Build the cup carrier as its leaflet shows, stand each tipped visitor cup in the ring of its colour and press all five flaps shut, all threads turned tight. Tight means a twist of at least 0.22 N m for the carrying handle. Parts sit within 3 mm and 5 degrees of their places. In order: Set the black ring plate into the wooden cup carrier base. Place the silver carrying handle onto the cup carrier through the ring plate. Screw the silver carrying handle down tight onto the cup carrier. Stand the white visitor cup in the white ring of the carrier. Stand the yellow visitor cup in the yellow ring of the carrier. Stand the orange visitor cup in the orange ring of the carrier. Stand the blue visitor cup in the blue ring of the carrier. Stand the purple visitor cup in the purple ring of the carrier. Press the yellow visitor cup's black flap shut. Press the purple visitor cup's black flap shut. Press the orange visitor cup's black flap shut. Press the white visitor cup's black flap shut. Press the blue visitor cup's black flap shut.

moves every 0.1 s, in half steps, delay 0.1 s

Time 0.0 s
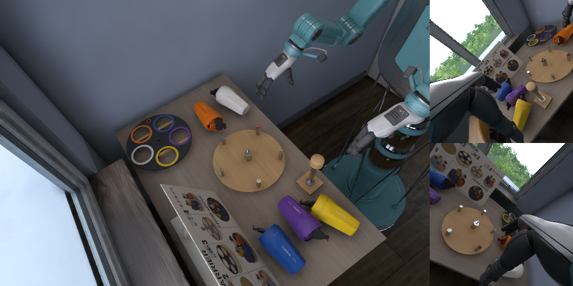C556 R537694424500600500408500461096t515488623i521606624m504606625e606681477 L590675352500600500592500538096t515512623i521394624m504394625e656683360

hold
B501499504
B505495513
B510490526
B515485540
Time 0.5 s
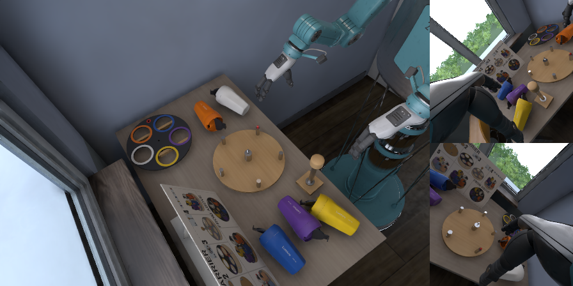C556 R535694420500600500409500458096t515488623i521606624m504606625e601681475 L590675350500600500591500542096t515512623i521394624m504394625e655683361

B520480551
B524477560
B526475567
B528474572
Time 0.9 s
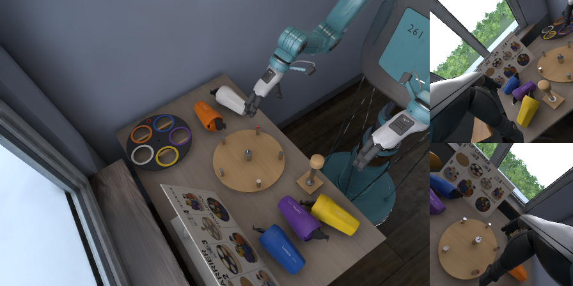C556 R523694401500600500418500442096t515488623i521606624m504606625e579681467 L590675343500600500582500558096t515512623i521394624m504394625e653683364

B529473574
B529473574
B528474571
B526476565
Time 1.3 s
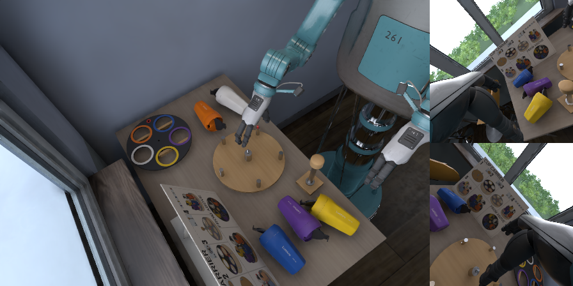C556 R514694375500600500433500426096t515488623i521606624m504606625e554681451 L593675333500600500567500574096t515512623i521394624m504394625e649683368

B522479558
B518483548
B514486537
B509491524
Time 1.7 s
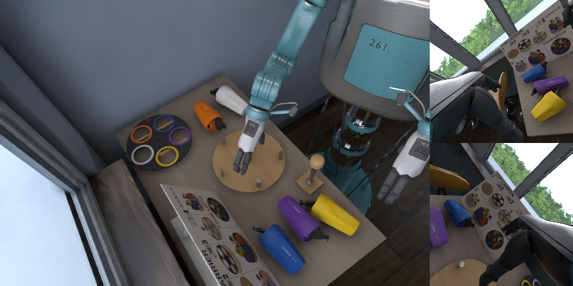C556 R512694356500600500445500416096t515488623i521606624m504606625e539681438 L596675326500600500555500584096t515512623i521394624m504394625e646683370

B504496511
hold
hold
hold
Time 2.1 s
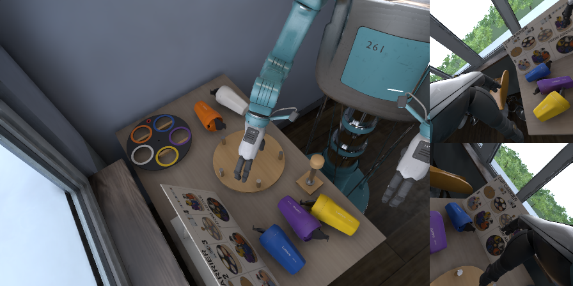C556 R512694354500600500447500415096t515488623i521606624m504606625e538681436 L597675326500600500553500585096t515512623i521394624m504394625e646683370

hold
hold
R500506500e500506500 L500506500e499506501
R500520500e500520500 L500520500e496520504
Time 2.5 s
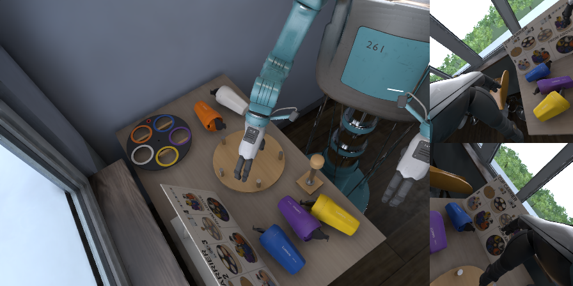C556 R512695354500600500447500415096t515488623i521606624m504606625e538682436 L596675326500600500553500585096t515512623i521394624m504394625e646683370

R500536500e500536500 L500536500e494536506
R500548500e501546501 L500548500e497546508
R500554500e503548503 L500554500e501548510
R500552500e501546501 L500552500e501546507
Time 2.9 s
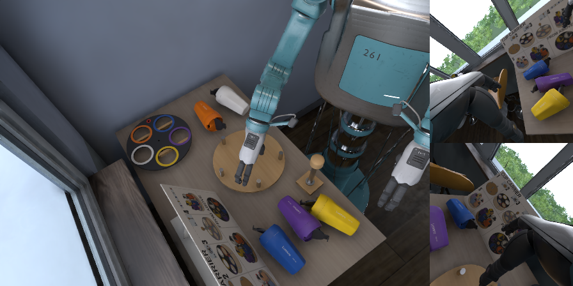C556 R512705354500600500447500415096t515488623i521606624m504606625e538690437 L596685326500600500553500585096t515512623i521394624m504394625e646692372

R500544500e499544499 L500544500e497544503
R500540500e497544497 L500542500e494542500
R500542500e499544499 L500544500e494544503
R500542500e499544499 L500542500e494544503
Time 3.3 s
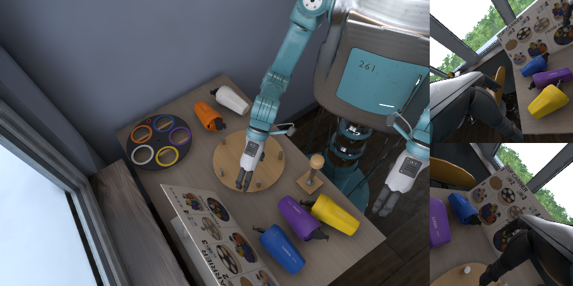C556 R512714354500600500447500415096t515488623i521606624m504606625e538700437 L596695326500600500553500585096t515512623i521394624m504394625e645702373

R500540500e497544497 L500540500e494542500
R500532500e496542493 L499534499501500499500e490540493
R500518500e496530493 L499522499e489528491
hold
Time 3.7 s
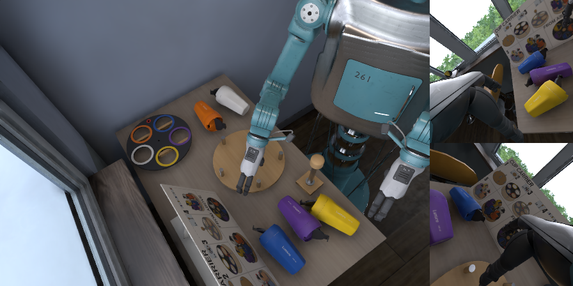C556 R512721354500600500447500415096t515488623i521606624m504606625e537709436 L596702325501600501553499585096t515512623i521394624m504394625e643710372

R500498500
hold
hold
R496504501
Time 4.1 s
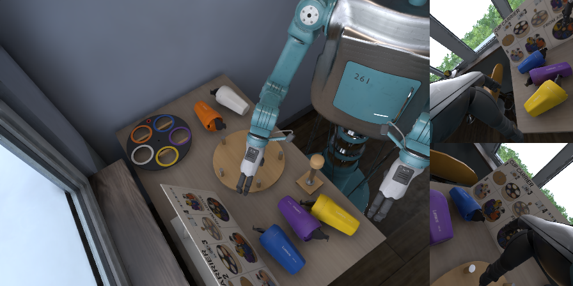C556 R512720354500600500447500415096t515488623i521606624m504606625e537708435 L596702325501600501553499585096t515512623i521394624m504394625e643710372

R483506511500502500500
R463510525500506500500
R442514538500510500500
R425516546500512500500 L500500500
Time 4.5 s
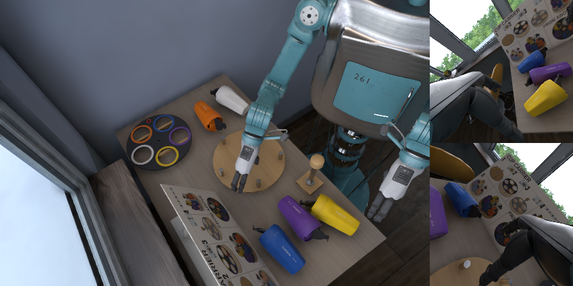C556 R505722358500600500443500418096t515488623i521606624m504606625e535708440 L596702325501600501553499585096t515512623i521394624m504394625e643710372

R415518553500514500500
R413518555500514500500
R413518555500514500500
R413518555500514500500
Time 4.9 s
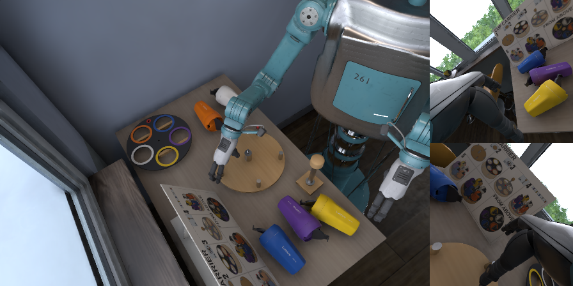C556 R486726370500600500435500424096t515488623i521606624m504606625e530707448 L596702325501600501553499585096t515512623i521394624m504394625e643710372

R412520556500514500500
R412520556501514501500
R413518555501514501500
R413518555499514501500
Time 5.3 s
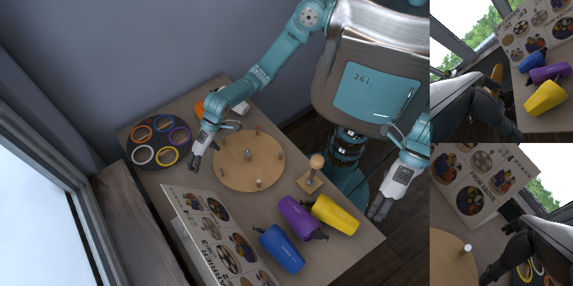C556 R468730381501600500428501431096t515488623i521606624m504606625e525704453 L596702325501600501553499585096t515512623i521394624m504394625e643710372

R413518555499514501500
R413518555501514501500
R413518555501514501500
R413518555501514501500
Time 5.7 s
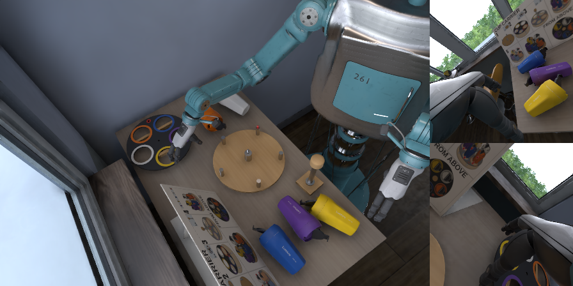C556 R449734393500600500421501438096t515488623i521606624m504606625e520700456 L596702325501600501553499585096t515512623i521394624m504394625e643710372

R413518555500514500500
R413518555499516501500
R418518553500514503500
R423516550501512501500
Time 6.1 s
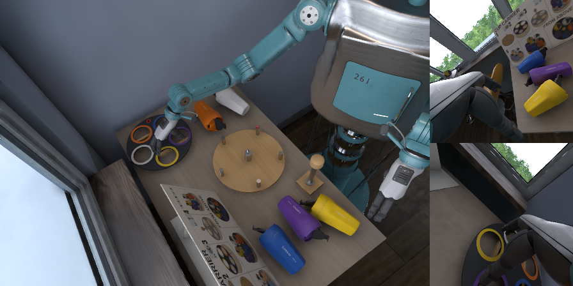C556 R431738405501600500415500447096t515488623i521606624m504606625e512694454 L596702325501600501553499585096t515512623i521394624m504394625e643710372

R438512539501510501500
R457508525501508501500
R479504513
hold
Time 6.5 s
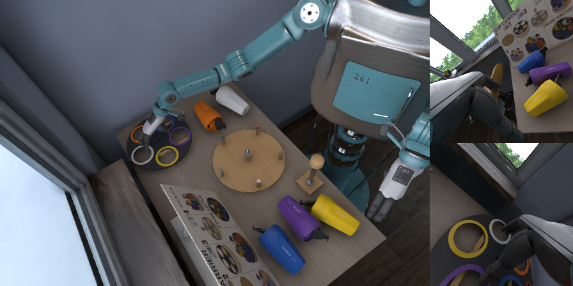C556 R421740411501600500412501452096t515488623i521606624m504606625e507688451 L596702325501600501553499585096t515512623i521394624m504394625e643710372

hold
hold
R500518500499500501500
R500534500
R500538500
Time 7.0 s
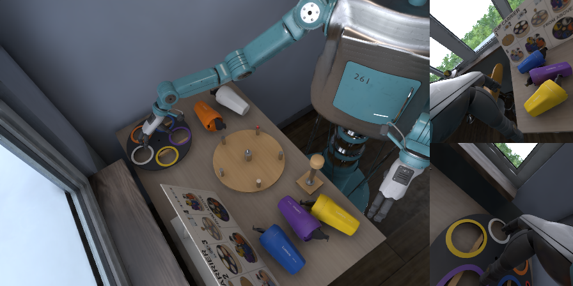C556 R421742411500600500412500452096t515488623i521606624m504606625e507689451 L596702325501600501553499585096t515512623i521394624m504394625e643710372

R500534500
R500530500
R500524500
R500520500
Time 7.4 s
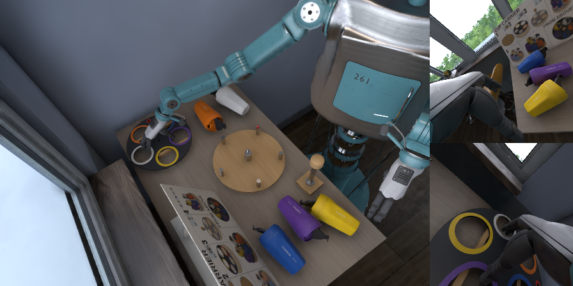C556 R421749411500600500412500452096t515488623i521606624m504606625e507688448 L596702325501600501553499585096t515512623i521394624m504394625e643710372

R500520500
hold
R500504500
hold
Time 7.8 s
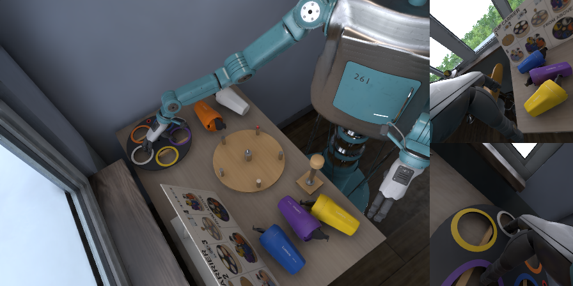C556 R421753411500600500412500452096t515488623i521606624m504606625e507688447 L596702325501600501553499585096t515512623i521394624m504394625e643710372

Rt500505501i500495501m500494500
Rt500511501i500489501m500489500
Rt500509502i500494502m500495500
Rt500521504i500489503m500495501
Rt501534503i499479504m500492501
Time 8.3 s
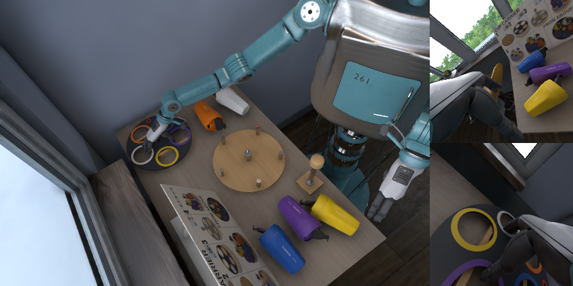C556 R421753411500600500412500452092t515493624i521601625m504599625e507688447 L596702325501600501553499585096t515512623i521394624m504394625e643710372

Rt501538502i499474503m500490500
R500498500t502537501i499473503m500488500
R500492500
R500482500
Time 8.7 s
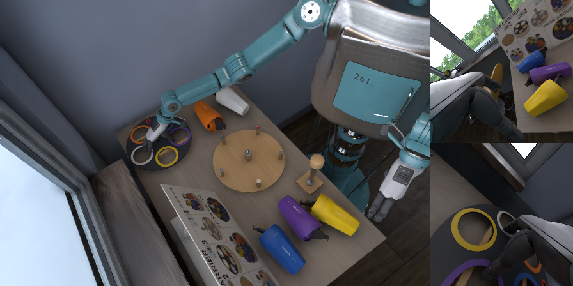C556 R421752411500600500412500452089t514496625i521600626m504599626e507688448 L596702325501600501553499585096t515512623i521394624m504394625e643710372

R500472500
R499466501
R499458501
R500454500
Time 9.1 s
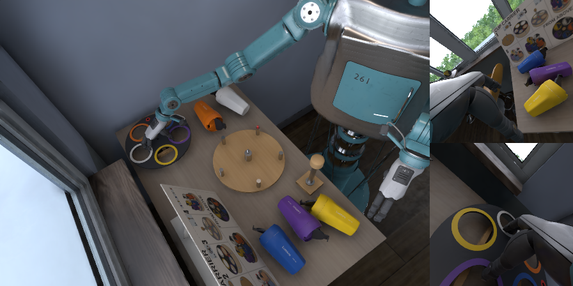C556 R421746411500600500412500452088t515496625i520600626m504598626e507689450 L596702325501600501553499585096t515512623i521394624m504394625e643710372

R500456500
R500468500
hold
R500496500
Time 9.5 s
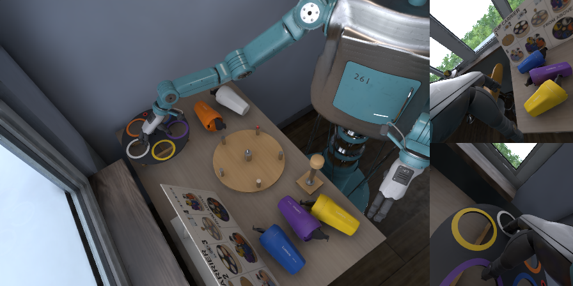C556 R421739411500600500412500452088t515496625i520600626m504598626e507688452 L596702325501600501553499585096t515512623i521394624m504394625e643710372

hold
hold
R504478499500504500500
R509456497500508500500
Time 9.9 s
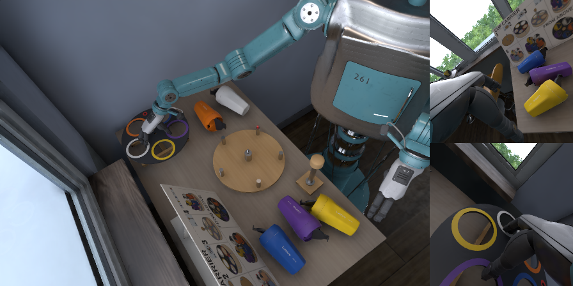C556 R421737411500600500412500453088t515496625i520600626m504598626e507688453 L596702325501600501553499585096t515512623i521394624m504394625e643710372

R513436496501510501500
R517420494500512500500
R520410494501514499500
R520406494501516499500
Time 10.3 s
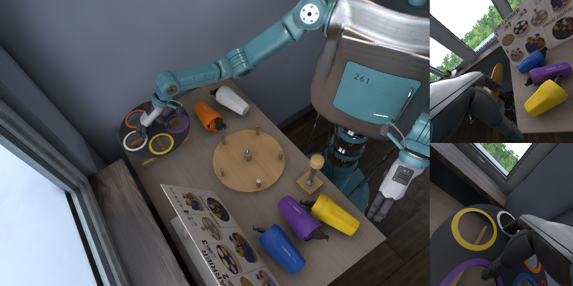C556 R424722410500600500408500461088t515496625i520600626m504598626e508688455 L596702325501600501553499585096t515512623i521394624m504394625e643710372

R524404490500518500500e493492490
R531408489500518500500
R548420483501518499500
R564432479501520499500
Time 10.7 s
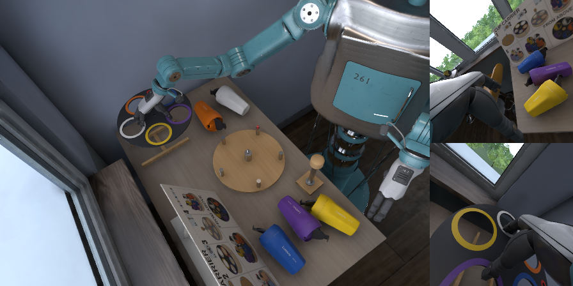C556 R431703408499600500404500473088t515496625i520600626m504598626e507687454 L596702325501600501553499585096t515512623i521394624m504394625e643710372

R579454475501520499500
R588474472501518499500
R592490471501516499500t501536501i501475503m499489500
R589496471501516499500
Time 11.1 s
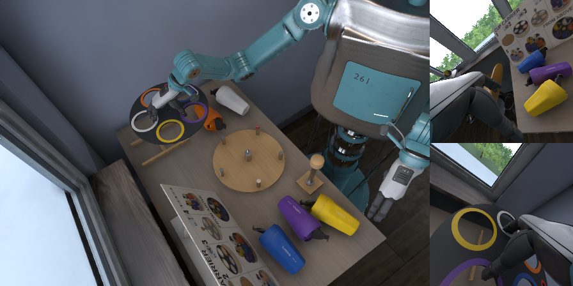C556 R449696402499600500401499487088t515496625i521600626m504598626e510692451 L596702325501600501553499585096t515512623i521394624m504394625e643710372

R569500476500512497500
R548500483500508497500
R537500489501506499500
R534500489501504499500e503504494
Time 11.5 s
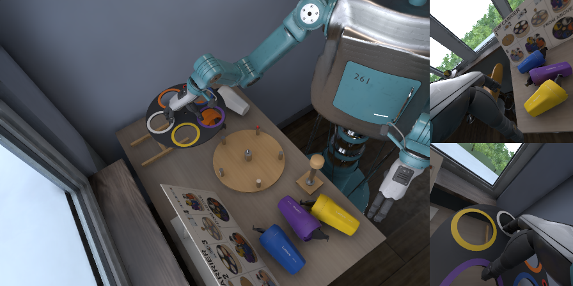C556 R461696399500600500400500494088t515496625i521600626m504598626e514695448 L596702325501600501553499585096t515512623i521394624m504394625e643710372

R531494483500504500500e466466542
R541496482500506500500e433422580
R561500482501510499500e420388579
R576502481500512497500e426378548
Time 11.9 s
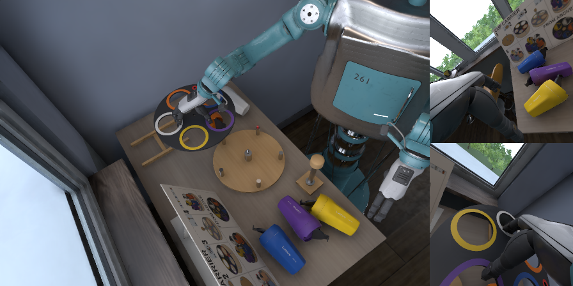C556 R470696395499600500400499499088t515496625i521600626m504598626e503682459 L596702326501600501553499585096t515512623i521394624m504394625e643710372

R574502481500514497500e441386514
R565502483500512497500e455402491
R560500483500512497500e465414476
R561506482500512497500e473426462
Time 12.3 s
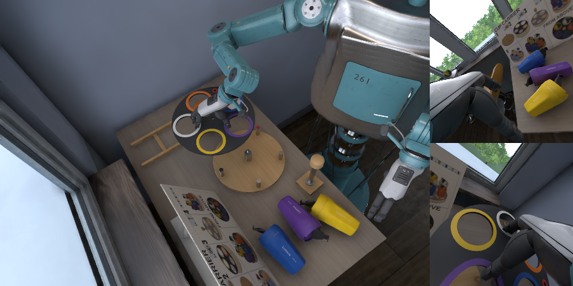C556 R485697391499600501400499508088t515496625i521600626m504598626e493661458 L596702325501600501553499585096t515512623i521394624m504394625e643710371

R564510482500514497500e479434450
R564520482500516497500e488450439
R562540481501518499500e495474432
R558562482501518499500e502496431
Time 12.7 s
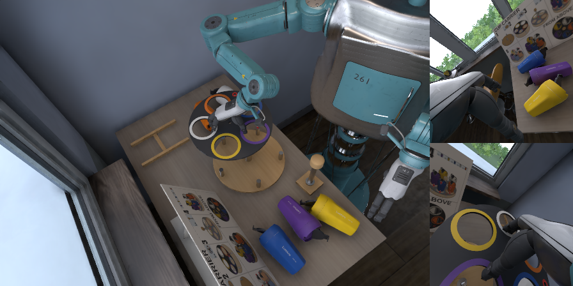C556 R498702387500600501402500520088t515496625i521600626m504598626e490651446 L596702325501600501553499585096t515512623i521394624m504394625e643710372

R547580485501518499500e505508439
R531586489500516500500e509516449
R523586492500514500500
R518580496499512499500
